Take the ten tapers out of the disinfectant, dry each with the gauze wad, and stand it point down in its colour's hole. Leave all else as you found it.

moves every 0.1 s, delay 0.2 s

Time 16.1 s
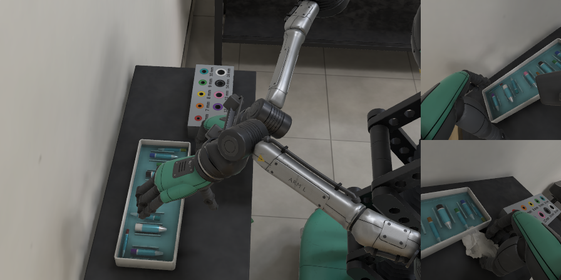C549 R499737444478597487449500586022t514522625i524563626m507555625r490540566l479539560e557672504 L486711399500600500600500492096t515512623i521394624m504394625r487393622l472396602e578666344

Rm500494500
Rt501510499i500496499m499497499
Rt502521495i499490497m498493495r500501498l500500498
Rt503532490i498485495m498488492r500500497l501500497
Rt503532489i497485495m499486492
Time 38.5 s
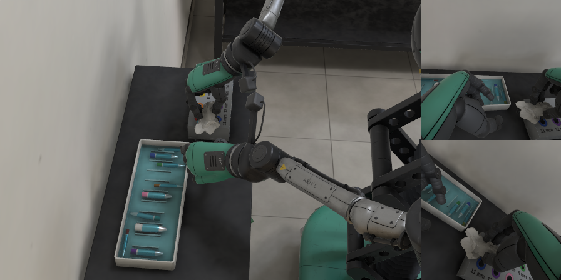C549 R497723465500600501400500508009t514529625i525555626m506550627r490543556l478542551e556658540 L497719437494571570600499509017t515478624i516434625m506457572r490460565l479461559e573653344

R509500499 Lt500498500i500498500
R509500499
R509499499
R508499499
R508499499
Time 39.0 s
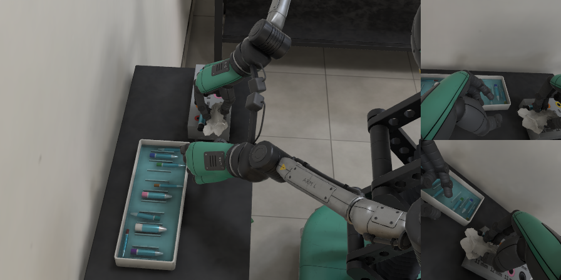C549 R502724464500600501400500508009t514529625i525555626m506550627r490543556l478542551e556658541 L497719437494571570600499509017t515476624i516431625m506457574r490460566l479461559e573653344

R508500499
R508499500
R506496500
R503493500
R500492499
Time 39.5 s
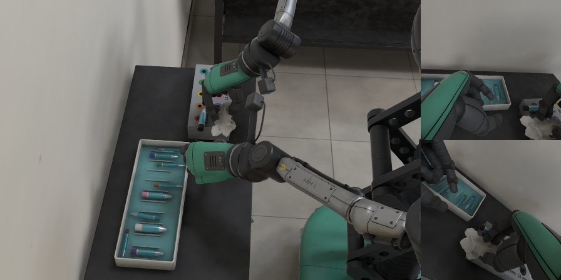C549 R506723464500600501400500508009t514529625i525555626m506550627r490543556l478542551e557658542 L497719437494571570600499509017t515475624i516431625m506457574r490460566l478461559e573653344

R500492500
R500492502
R501491505499500500500 L501500501
R501488511499499500500 L504500509500502500500
R501486520498499500500 L508501520500505500500
